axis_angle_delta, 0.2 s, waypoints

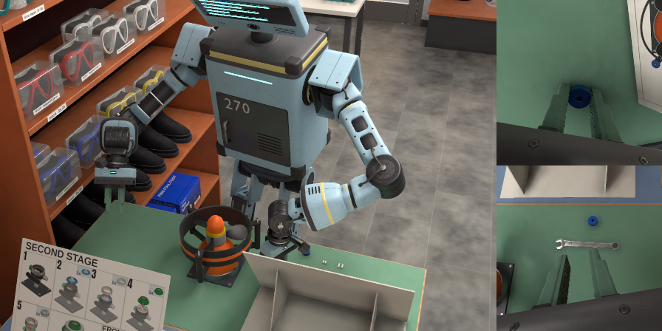R 562 -188 201, 53 27 -81, 44 -90 0, 24. L 372 256 14, 0 -1 -100, 95 -31 0, 25. Base. Camera 1529 845 1259, -71 -43 -56, -51 86 -1

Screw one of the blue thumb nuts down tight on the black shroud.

right position: 0.0 0.0 0.0
left position: 0.0 0.0 4.0; rotation: 0.00 0.00 1.00 7.0; gripper: 0.0
base: 0.0 0.0 0.0
